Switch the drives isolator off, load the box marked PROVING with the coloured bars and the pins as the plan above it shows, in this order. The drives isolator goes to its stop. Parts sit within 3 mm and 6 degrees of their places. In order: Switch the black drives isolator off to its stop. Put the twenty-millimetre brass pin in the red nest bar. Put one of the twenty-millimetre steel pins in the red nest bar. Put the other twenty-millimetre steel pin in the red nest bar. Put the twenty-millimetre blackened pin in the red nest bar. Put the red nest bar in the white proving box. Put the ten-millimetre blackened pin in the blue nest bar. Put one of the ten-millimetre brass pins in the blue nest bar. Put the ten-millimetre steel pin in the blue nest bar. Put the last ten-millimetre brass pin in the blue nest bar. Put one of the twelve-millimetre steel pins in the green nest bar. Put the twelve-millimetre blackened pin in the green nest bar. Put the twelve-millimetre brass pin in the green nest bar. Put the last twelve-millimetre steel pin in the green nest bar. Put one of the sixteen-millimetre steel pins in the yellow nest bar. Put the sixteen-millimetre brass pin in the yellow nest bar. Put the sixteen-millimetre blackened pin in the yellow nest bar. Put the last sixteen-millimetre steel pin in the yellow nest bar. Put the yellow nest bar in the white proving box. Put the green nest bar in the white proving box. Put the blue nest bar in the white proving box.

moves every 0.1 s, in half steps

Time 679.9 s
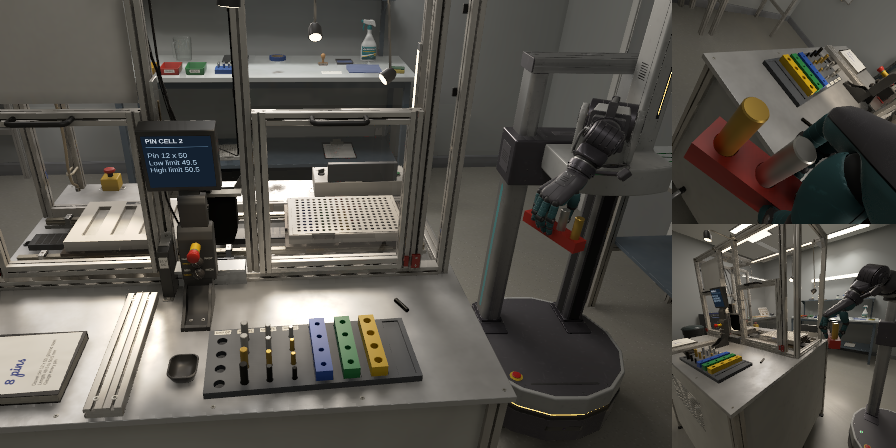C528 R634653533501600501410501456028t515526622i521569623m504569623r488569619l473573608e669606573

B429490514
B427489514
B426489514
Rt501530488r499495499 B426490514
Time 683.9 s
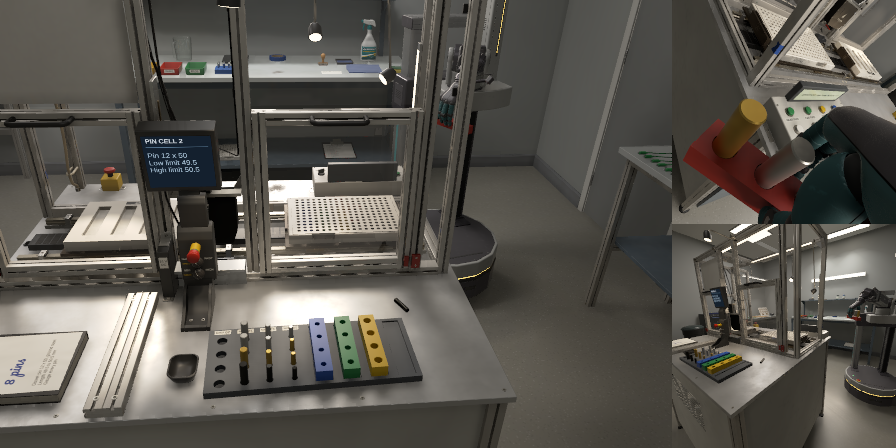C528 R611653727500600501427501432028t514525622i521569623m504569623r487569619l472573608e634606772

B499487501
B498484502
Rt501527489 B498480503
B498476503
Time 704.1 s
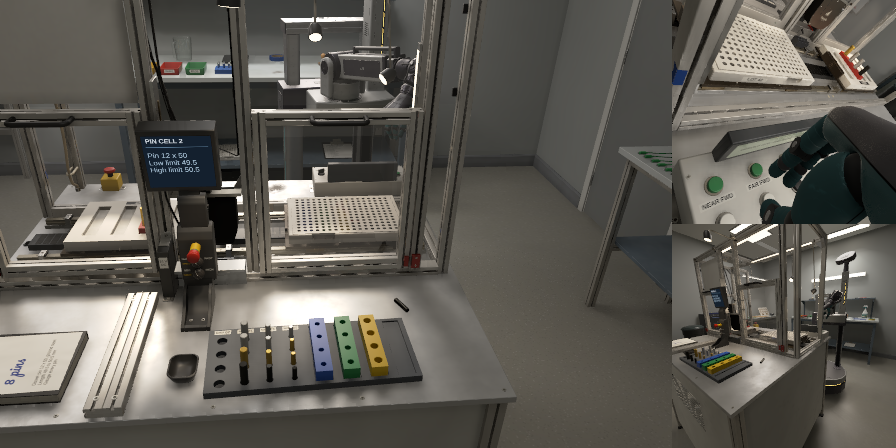C528 R560655695500600500424500435019t516530622i524565623m506565623r491532579l482533570e566609737

B506568477
B505567477
B505564478
B505562479
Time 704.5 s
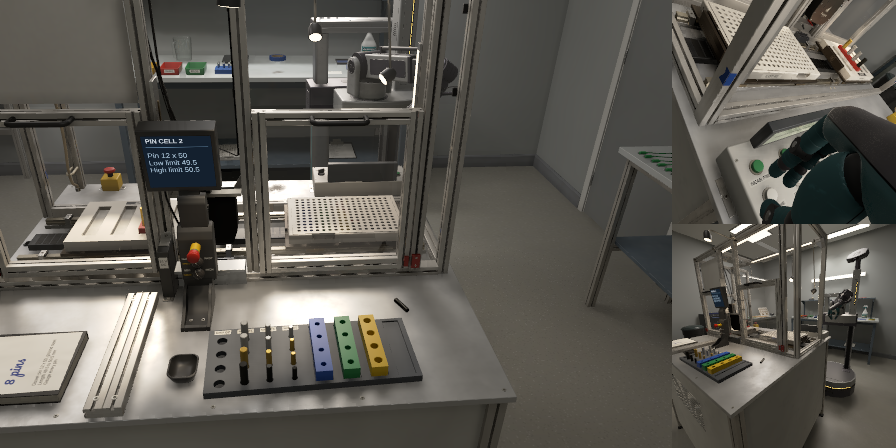C528 R579655697499600500420499440019t516530622i524565623m506565623r491532579l482533570e588609738

B505561480
B505558480
B505555481
B504552482
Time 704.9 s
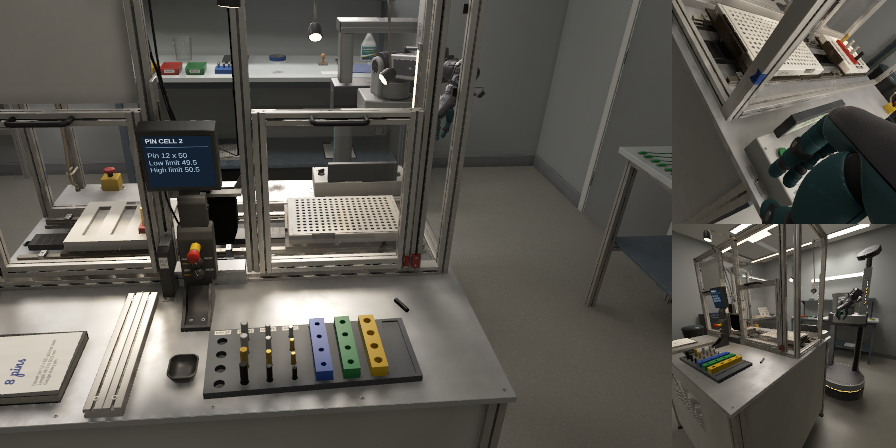C528 R596655696499600500417500445019t516530622i524565623m506565623r491532579l482533570e607609737

B504549483
B504546485
B503542486
B503538487
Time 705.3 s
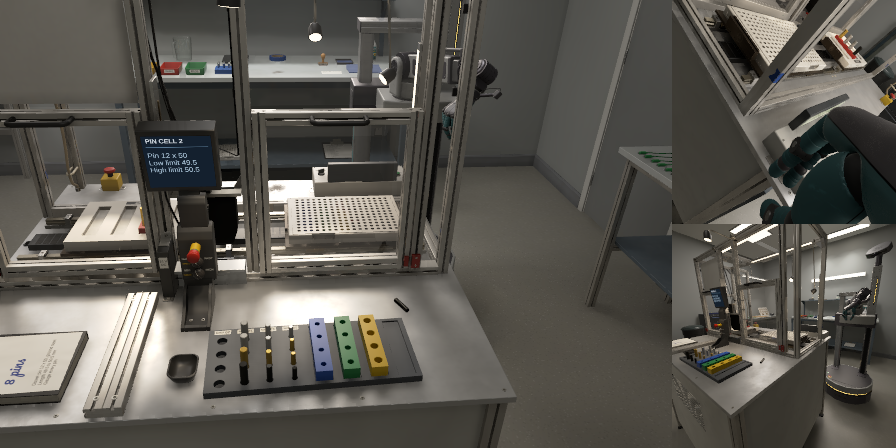C528 R608655696500600500414500448019t516530622i524565623m506565623r491532579l482533570e623609736

B503533488
B502529490
B501525492
B501521493
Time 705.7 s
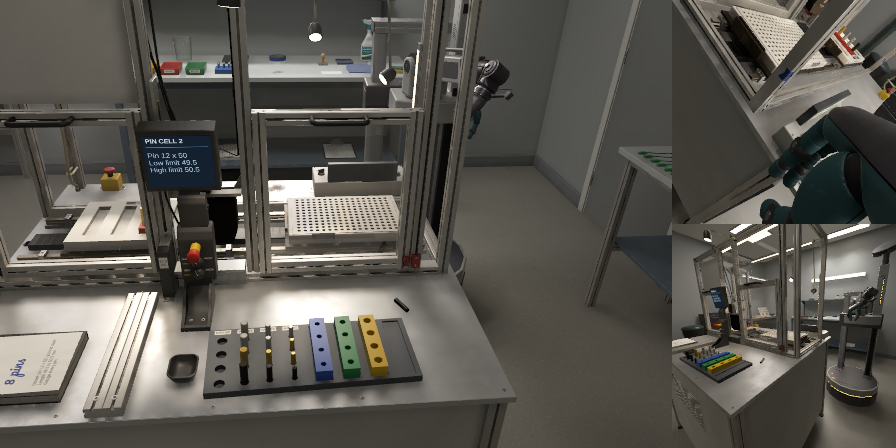C528 R617655695500600500413500452019t516530622i524565623m506565623r491532579l482533570e632609735

B501516494
B501511496
B501507498
hold
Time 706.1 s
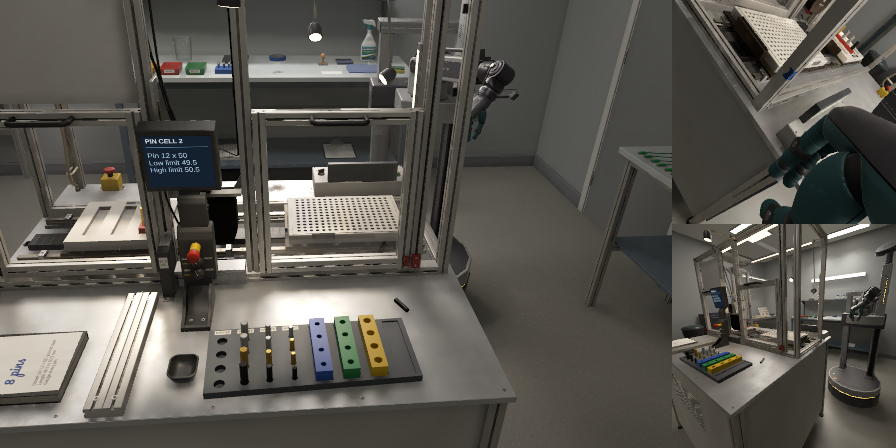C528 R621655695500600500412500453019t516530622i524565623m506565623r491532579l482533570e636609734

hold
hold
hold
B501502499
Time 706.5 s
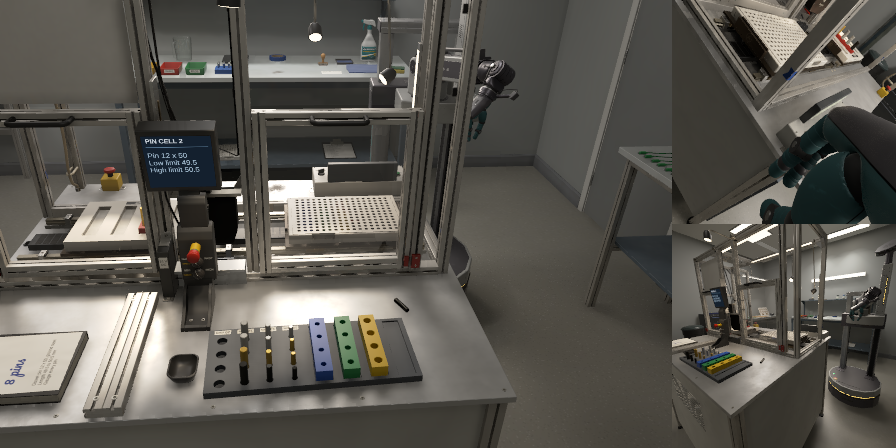C528 R621655695500600500412500453019t516530622i524565623m506565623r491532579l482533570e637609734

B504504497
B506506496
B508509495
B511511493
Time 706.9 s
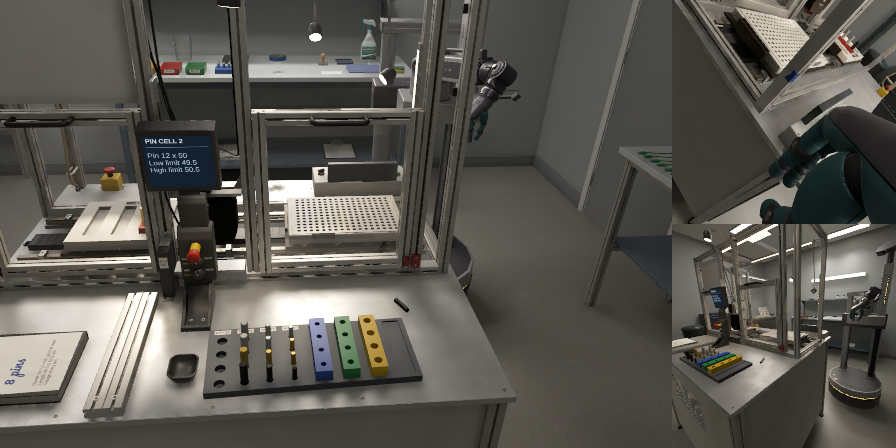C528 R622655693500600500411500454019t516530622i524565623m506565623r491532579l482533570e638609732

B513514491
B515516489
B518519487
B520521486
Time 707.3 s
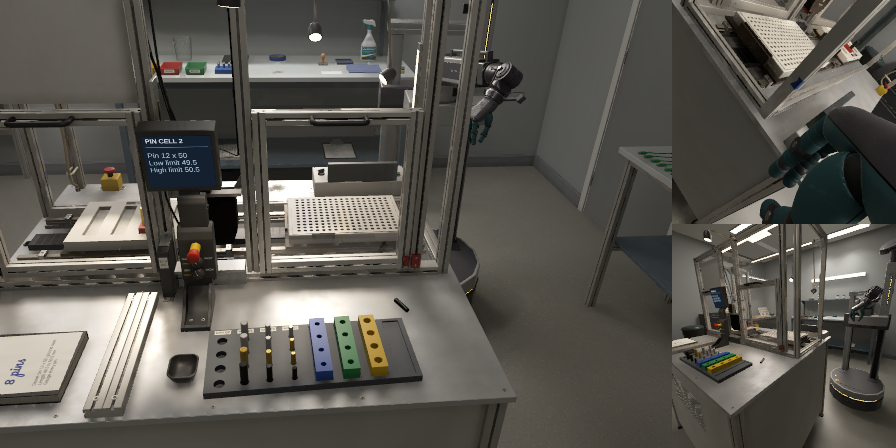C528 R624655685500600500410500457019t516530622i524565623m506565623r491532579l482533570e642609724

B522523485
B524525483
B526528482
B529530481
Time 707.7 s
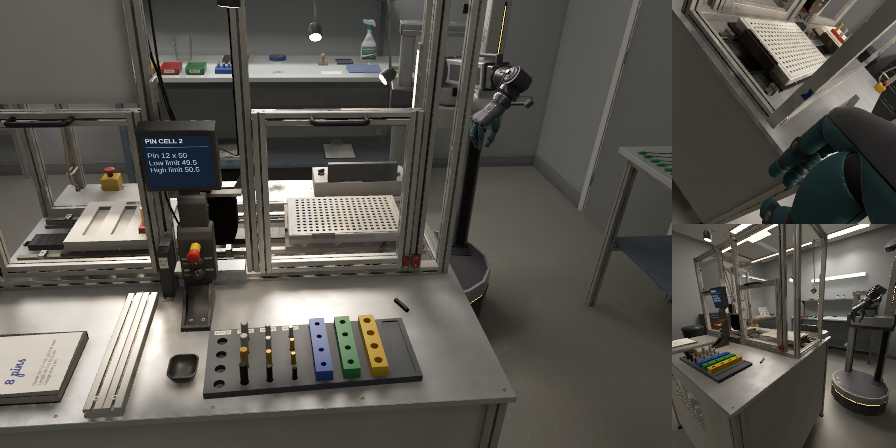C528 R627655674500600500408500461019t516530622i524565623m506565623r491532579l482533570e647609712

B531532479
B532534477
B534535476
B536537475
